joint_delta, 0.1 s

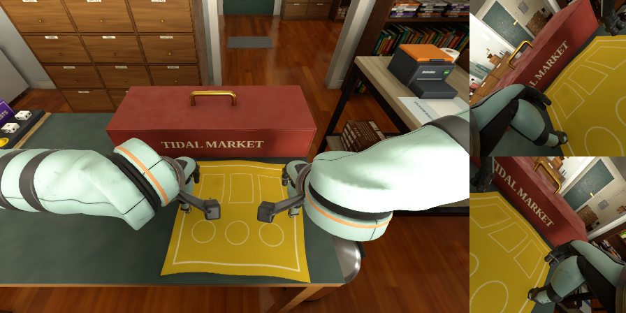R joints 133 61 -108 137 -146 86 -91, 481 -104 47, 2 0 -100, 100 -4 2, 53, tips 13 7 104, 18 72 105, 3 72 105. L joints 90 55 -59 134 93 -123 132, 489 86 46, 1 0 -100, -100 4 -1, 52, tips 13 -7 104, 18 -72 106, 3 -72 105. Torso joints 94. Base. Head 0 28. Camera 266 0 402, 67 0 -75, 0 -100 0

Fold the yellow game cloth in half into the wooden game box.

R472482485500457501528500t500500500i500500500m500500500 L468491487500452511493501t500500500i500500500m500500500 B500500500
